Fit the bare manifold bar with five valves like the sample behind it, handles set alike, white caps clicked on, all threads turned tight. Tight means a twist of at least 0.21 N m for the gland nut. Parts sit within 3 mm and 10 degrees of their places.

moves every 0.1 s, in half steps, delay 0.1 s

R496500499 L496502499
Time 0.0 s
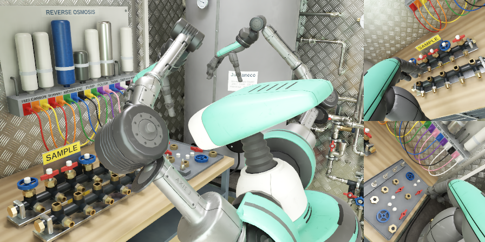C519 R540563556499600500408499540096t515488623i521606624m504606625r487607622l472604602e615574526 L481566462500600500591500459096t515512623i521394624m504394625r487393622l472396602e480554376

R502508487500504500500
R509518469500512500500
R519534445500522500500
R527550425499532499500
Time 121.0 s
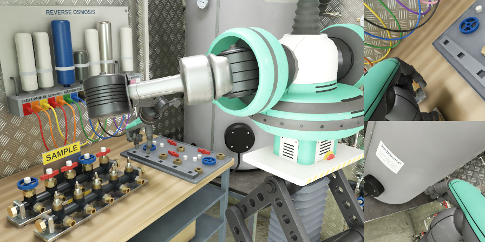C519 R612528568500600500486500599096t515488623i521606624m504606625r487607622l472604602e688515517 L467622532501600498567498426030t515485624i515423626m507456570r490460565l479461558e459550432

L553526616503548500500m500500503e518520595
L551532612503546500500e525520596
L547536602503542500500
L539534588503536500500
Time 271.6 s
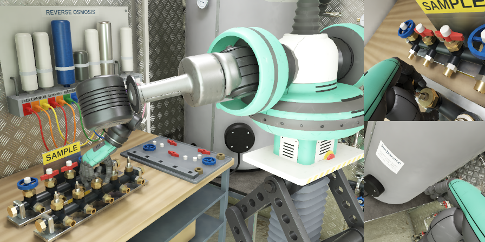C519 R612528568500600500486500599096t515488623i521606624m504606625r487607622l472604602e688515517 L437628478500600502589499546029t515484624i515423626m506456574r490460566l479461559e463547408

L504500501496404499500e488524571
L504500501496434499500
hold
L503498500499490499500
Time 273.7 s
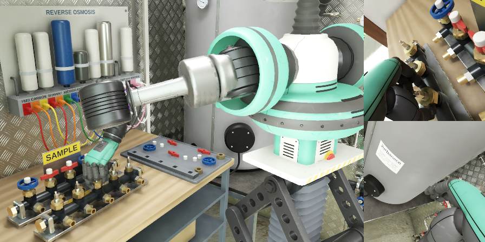C519 R612528568500600500486500599096t515488623i521606624m504606625r487607622l472604602e688515517 L437629478500600500565500576015t515474624i515433625m506456569r490460561l479460555e461551420

L499500501501616499500m500500497r500499497l500500498
L500502503500620500500
L501502501500620500500m500500497r500499498l500499498
L501502501501620499500
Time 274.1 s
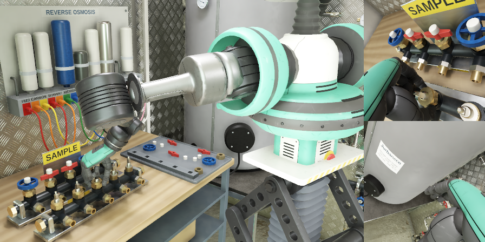C519 R612528568500600500486500599096t515488623i521606624m504606625r487607622l472604602e688515517 L437629478500600500600500507015t515474624i515433625m507456566r490459558l479460553e465545404

L503502503501616499500
L503502503501610499500m500499498r500499499l500499499
L504502501501596499500
L504502501501578499500
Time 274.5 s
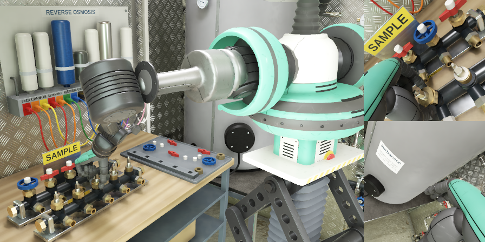C519 R612528568500600500486500599096t515488623i521606624m504606625r487607622l472604602e688515517 L437629478499600499575500433015t515474624i515433625m507456563r490459557l478459551e471537392

L504502501501562499500m500499500r499499499
L504500501500554497500
L504500501500550497500
L504502501500550497500
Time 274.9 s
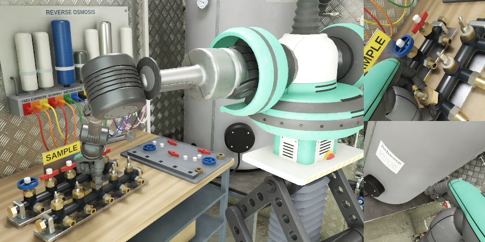C519 R612528568500600500486500599096t515488623i521606624m504606625r487607622l472604602e688515517 L437629478499600499539500408015t515474624i515433625m507455563r490458556l478459551e472534390

L504502501500550497500
L504502501500554497500
L504500501500566497500
L504500501500576497500
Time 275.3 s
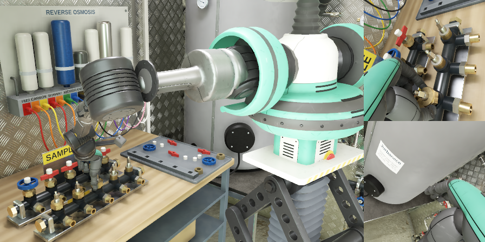C519 R612528568500600500486500599096t515488623i521606624m504606625r487607622l472604602e689515517 L437630478499600500504500400015t515474624i515433625m507455563r489458556l478459551e471536392

L504500501500592497500
L504500501500608497500
L504500501500618500500
L503500500500620500500e470542589
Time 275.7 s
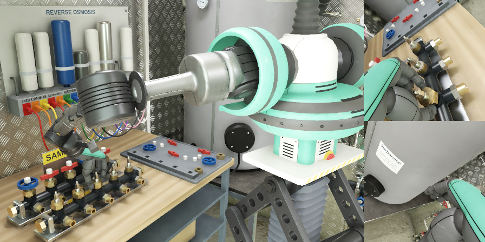C519 R612528568500600500486500599096t515488623i521606624m504606625r487607622l472604602e688515517 L437630478500600500441500419015t515474624i515433625m507455563r489458556l478459551e466543400

L504500499499620499500
L501498499497620500500
L501500499497608500500
L501498499499590501500e491504562
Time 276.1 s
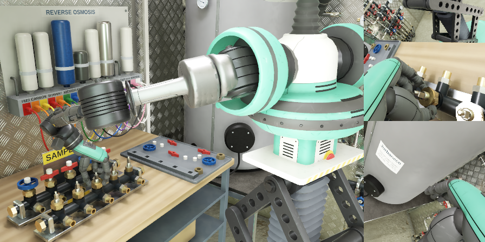C519 R612528568500600500486500599096t515488623i521606624m504606625r487607622l472604602e689515517 L437630479500600501401500490016t516475624i515434625m507455563r489458556l478459551e461551418

L500498497499556501500
L500498497499524501500t498481494
hold
hold
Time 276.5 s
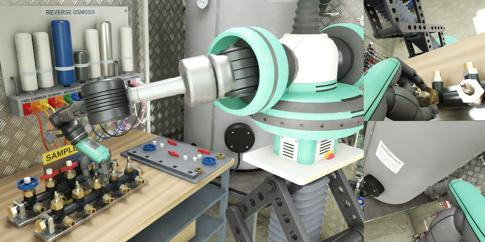C519 R612528568500600500486500599096t515488623i521606624m504606625r487607622l472604602e689515517 L437630478500600501403500523016t518475624i515434625m507455563r489458556l478459551e460551427

Lt498483496i503517495
Lt499493499i501507499
Lt501500500i500499500
Lt501501500
Lt500502500i500499500
Lt500502500i500498500
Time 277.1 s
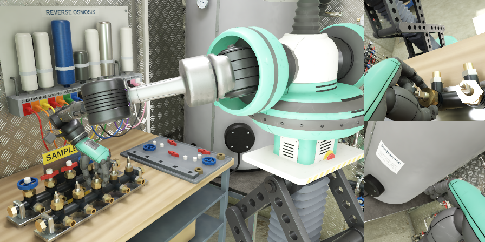C519 R612528568500600500486500599096t515488623i521606624m504606625r487607622l472604602e688515517 L437630478500600500403500523019t517477625i515432626m507455563r489458556l478459551e460551426

Lt500504500i500495500r500500501
Lt499507500i500491500m500501505r500502503l501502503
Lt498506500m500501506r500502506l501502505
Lt498503500m500500506r500501504l500501504
Lm500499505r500500502l500500502
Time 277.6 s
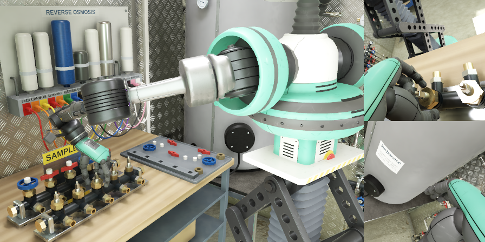C519 R612528568500600500486500599096t515488623i521606624m504606625r487607622l472604602e688515517 L437629478500600500403500523029t517483625i515423626m507456567r490459560l479460554e460551426

Lm500501506r500500502l500500502
hold
Lr500500502
L500498500r500500502l501500502
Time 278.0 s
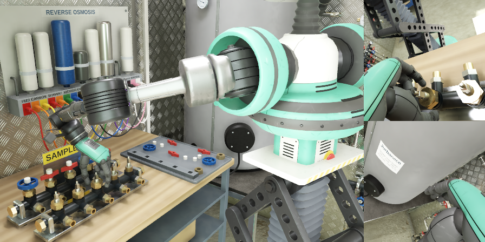C519 R612528568500600500486500599096t515488623i521606624m504606625r487607622l472604602e688515517 L437629478500600500403500523030t515484625i515422626m507456574r490460563l478461557e460551426

L503482503500498500500r500500502
L507458504500494500500r500500502
L523434514500482500500l500500501
L541418527500466500500
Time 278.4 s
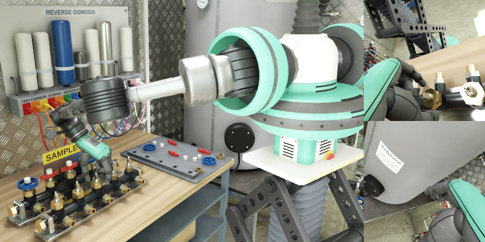C519 R612528568500600500486500599096t515488623i521606624m504606625r487607622l472604602e688515517 L438626479500600500402500521030t515484625i515422626m507457574r490460565l479461559e460550425

L561430541500450500500
L575456550501440499500
L583482556500434497500
L582496557500430497500
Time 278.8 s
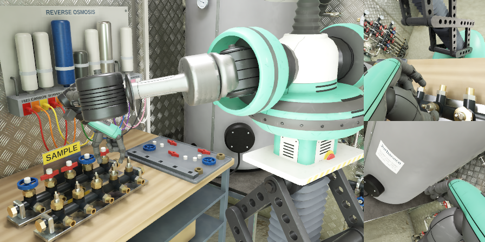C519 R612528568500600500486500599096t515488623i521606624m504606625r487607622l472604602e688515517 L449613486499600500400499490030t515484625i515422626m507457574r490460566l478461559e461545416

L582510557501430499500
L582520557501430499500
L583528556500432500500e504494484
L583530556501432501500
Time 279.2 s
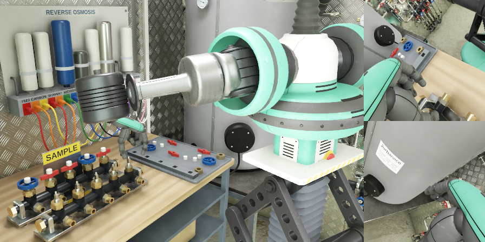C519 R612528568500600500486500599096t515488623i521606624m504606625r487607622l472604602e688515517 L465614498500600499416499445030t515484625i515422626m507457574r490460566l478461559e462544410

L579530554501434501500
L576528551503436500500
L572528550503440500500
L573528549503442500500
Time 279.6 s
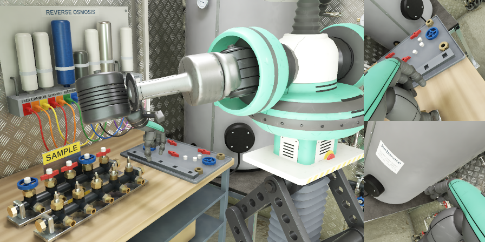C519 R612528568500600500486500599096t515488623i521606624m504606625r487607622l472604602e688515517 L481619509500600498450498414030t515484625i515422626m507457574r490460566l478461559e462545410

L573528549501442501500e498552544
L577530553501438501500e505576557
L580532556501434501500
L582530560503430503500
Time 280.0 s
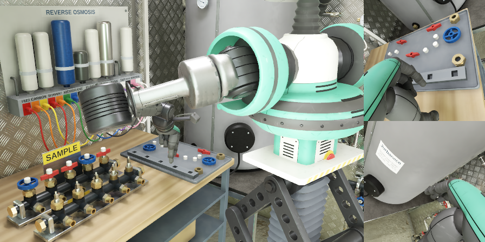C519 R612528568500600500486500599096t515488623i521606624m504606625r487607622l472604602e688515517 L496625518500600498488499401030t515484625i515422626m507457574r490460566l478461559e462554419

L580530559503432503500
L576528554501436504500
L566528544500446503500
L544532530500464503500
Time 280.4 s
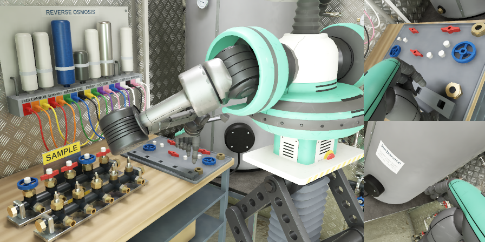C519 R612528568500600500486500599096t515488623i521606624m504606625r487607622l472604602e689515517 L512631530501600500534499406030t515484625i515422626m507457574r490460566l478461559e469574438

L523534514501482501500
L507524504501494501500
Le501502507
hold
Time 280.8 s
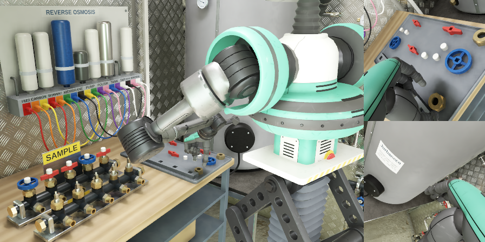C519 R612528568500600500486500599096t515488623i521606624m504606625r487607622l472604602e689515517 L518636534500600500550500414030t515484625i515422626m507457574r490460566l478461559e476582446

hold
L500512500t500497500i501504500
L497526500t500495499i501506499m500500499
L496534499t500498500i500503500m499500500
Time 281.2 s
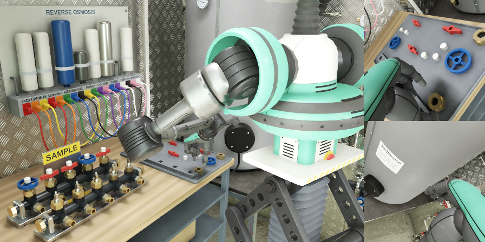C519 R612528568500600500486500599096t515488623i521606624m504606625r487607622l472604602e688515517 L518637534500600500550500413029t515484625i515423626m507457574r490460566l478461559e475582446

L496532499t500495499i500506499
L499530499t499500500i500499500
L501524499t500501500
hold
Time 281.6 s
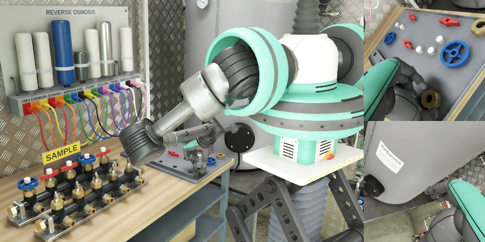C519 R612528568500600500486500599096t515488623i521606624m504606625r487607622l472604602e688515517 L517644534500600500550500413021t515479624i515428625m506457574r490460566l478461559e477583445

Lm501500500
hold
hold
Lt500496500i500503500
L500500500
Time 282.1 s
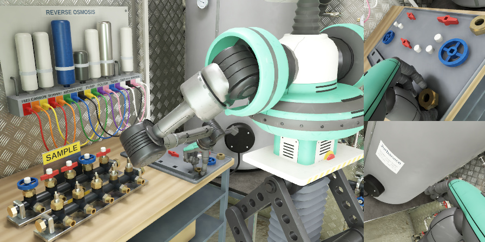C519 R612528568500600500486500599096t515488623i521606624m504606625r487607622l472604602e688515517 L517645534500600501550501413024t515480624i515427625m507457574r490460566l478461559e477584445

Lt500496500i500504500
Lt500496500
Li500504500
Lt500497500
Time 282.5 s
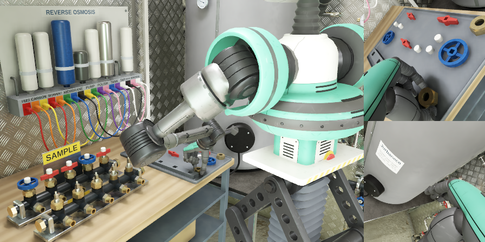C519 R612528568500600500486500599096t515488623i521606624m504606625r487607622l472604602e688515517 L517645534500600500550500413018t515476624i515430625m507457574r490460566l478461559e477584445

Lt500501500i499500500
L500498500t500495499i501505499m500500499r500500499l501500499
L499480499t501490498i502510498m500500497r500500497l501500497
L492460494t501486497i502513497
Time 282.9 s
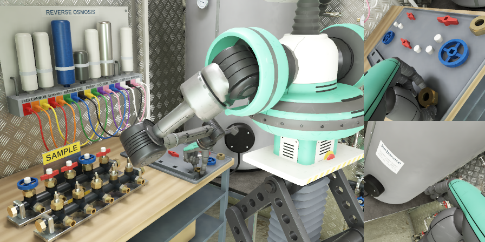C519 R612528568500600500486500599096t515488623i521606624m504606625r487607622l472604602e688515517 L517645534500600500550500413016t515475624i515431625m507457573r490460565l479461559e477584445

L466446483m500500497r500500497l501500497e470466479
L438444466500498500500t501487497i501513497m500500497r500500497e458452454
L417442453500496500500t501488497i501512497m500500497l501500498e452440432
L406442444499494499500t501490498i501511498m500500497r500500497l500500498
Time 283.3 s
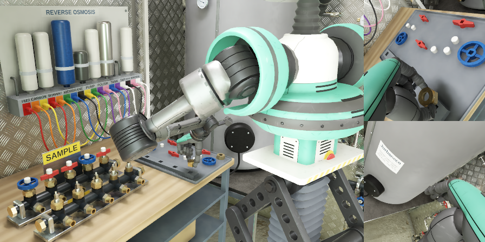C519 R612528568500600500486500599096t515488623i521606624m504606625r487607622l472604602e688515517 L509634529500600501551501414015t515474624i515432625m507457569r490460561l479461555e472578440

L401442443t501488497i502512497m500500497l500500498
L399444443500496500500t501487497i502513497m500500497r500499497l500500498
L399446443500496500500m500500497l500499498
L399446440500494500500r500499498
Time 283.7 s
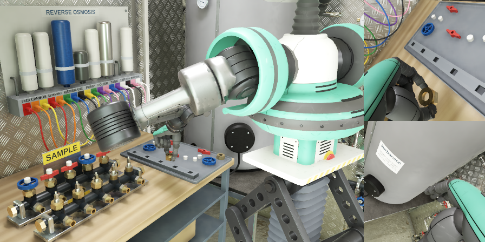C519 R612528568500600500486500599096t515488623i521606624m504606625r487607622l472604602e688515517 L489623518500600501553500415015t516474624i516432625m507457565r490459558l479460553e464564422

L399448440500494500500m500499498r500499498l500499499
L397450441500494500500t500491498i500509498l500499499
L394464441t500495499i500505499m500499499r500498499
L393480440500496500500m500500501r500499500l500499500
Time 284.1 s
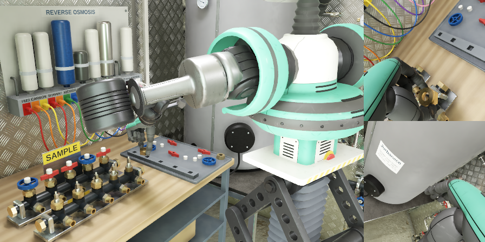C519 R612528568500600500486500599096t515488623i521606624m504606625r487607622l472604602e688515517 L468613505500600501556501417016t516474624i515431625m507456563r490458556l478459551e465547404

L400494441500494500500i501506499r500500501l500500501
L414500450t501492498i501508498
L442514467t501494499i501507499
L470526484499498501500
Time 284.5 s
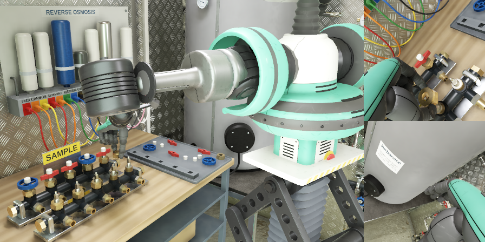C519 R612528568500600500486500599096t515488623i521606624m504606625r487607622l472604602e688515517 L449612494500600501559501419016t516474624i515431625m507456564r490458557l478459552e470536394

L492522494t500494499
Lt500494499i501506499m500500501
L500500500500500500500r499500501
Ll501500501
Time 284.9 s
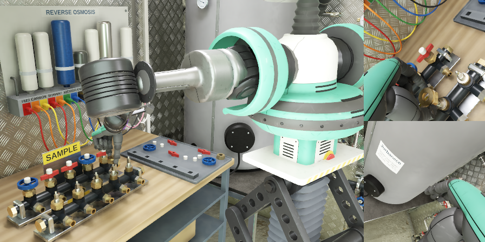C519 R612528568500600500486500599096t515488623i521606624m504606625r487607622l472604602e688515517 L447615493500600500559500419016t516475624i516431626m507456565r490458557l478459552e470536394

hold
hold
L499504499
L499510496
L499520496
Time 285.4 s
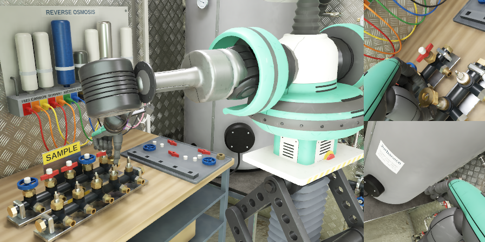C519 R612528568500600500486500599096t515488623i521606624m504606625r487607622l472604602e688515517 L447616493500600500559500419016t516475624i516431626m507456565r490458558l478459553e470536394

L499526499
L500532500
L501534501
L500530500
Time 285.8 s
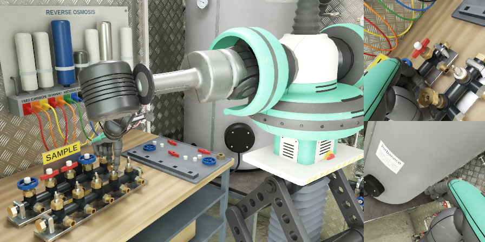C519 R612528568500600500486500599096t515488623i521606624m504606625r487607622l472604602e688515517 L447622493500600500559500419016t516475624i516431626m507456565r490458558l478459553e469538395

L499526499
L501522499
L501518501
L500516500i500506498
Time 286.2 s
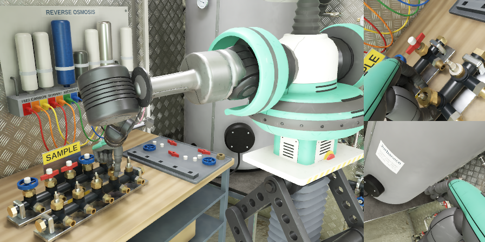C519 R612528568500600500486500599096t515488623i521606624m504606625r487607622l472604602e688515517 L447626493500600500559500419016t515475624i516431626m507456565r490458558l478459553e468540396

L499516499t501492498i500507498m500500499r500500499l500500499
Lt502490498i501508498r500499498
L499504501t502489497i501508498m500499498
Lt501490498i501509498l500499499
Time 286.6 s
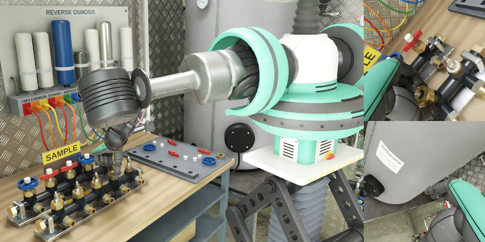C519 R612528568500600500486500599096t515488623i521606624m504606625r487607622l472604602e688515517 L447629492500600500559500419014t516473624i516434625m507456564r490457557l478459552e468541397

hold
Lt500488497i501510498
L499502501
L499504501t501487497i502511498
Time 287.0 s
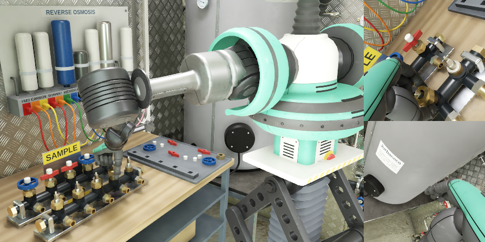C519 R612528568500600500486500599096t515488623i521606624m504606625r487607622l472604602e688515517 L447629493500600500559500419014t516473624i515434625m507455563r490457556l478458551e468541397

L500504500t501486496i502511497
hold
Lt501486497i501510497
hold
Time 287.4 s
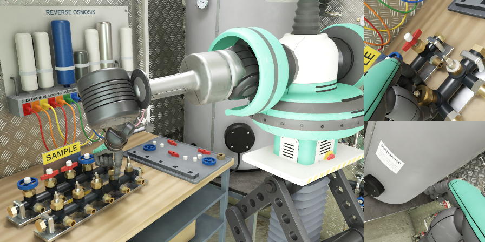C519 R612528568500600500486500599096t515488623i521606624m504606625r487607622l472604602e688515517 L447629492500600500559500419011t516471624i516436625m507455563r490457556l478458551e468542397

L499500501500504500500t501484496i502513496
L500500500500522500500t501482494i502515495
L500502500500544500500t501481494i502516495
L499502501500556500500
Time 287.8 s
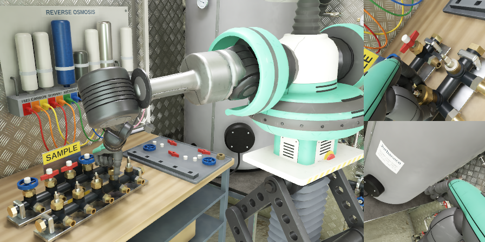C519 R612528568500600500486500599096t515488623i521606624m504606625r487607622l472604602e688515517 L447629492500600500551500414010t517470624i515436625m507455563r490457556l478458551e468541397

L499500501501556499500t500482494
L499500501501556499500
L499500501500556500500t497483494r500500499
L499500501500562500500
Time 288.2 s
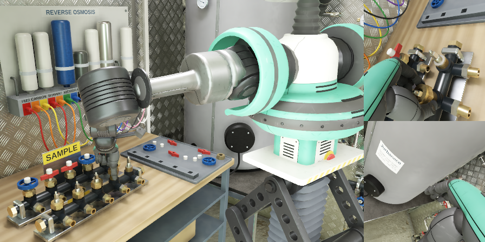C519 R612528568500600500486500599096t515488623i521606624m504606625r487607622l472604602e688515517 L447630492500600500514500401009t521469624i515436625m507455563r490457556l478458551e468541397

L500500503500570500500
L497498503503576500500t493484495i503517494
L497500503500592500500e481534549
L494500503500610500500t490485495i503517494
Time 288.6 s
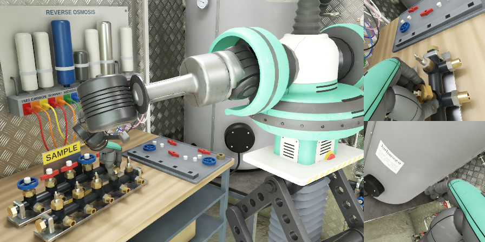C519 R612528568500600500486500599096t515488623i521606624m504606625r487607622l472604602e689515517 L447630492500600500467500406007t523468623i515437624m507455562r490457556l478458551e466545401

L496498504500622500500
L496498504500624500500
L494498506500624500500t486487495i503517494
L496498507499624501500e491526610
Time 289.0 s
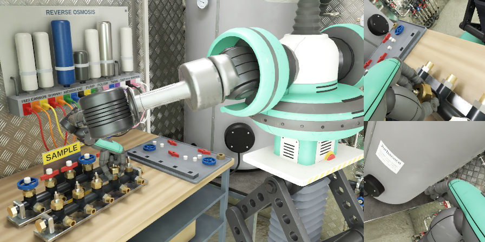C519 R612528568500600500486500599096t515488623i521606624m504606625r487607622l472604602e688515517 L447630492501600500408501461006t525466623i515437624m507455562r490457556l478458551e462554416

L496498507500624503500e495514603
L496498510500624503500t483490496i503518494e499502591
L499498510499612501500
L500498511499594501500
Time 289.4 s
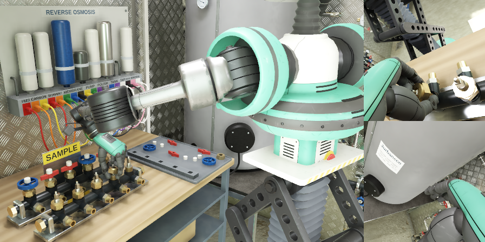C519 R612528567500600500486500599096t515488623i521606624m504606625r487607622l472604602e688515517 L447630491500600500410501543002t525463622i515437624m507455562r490457556l478458551e461558435

L501498510500560500500
L501498510501528501500i504519493
hold
hold
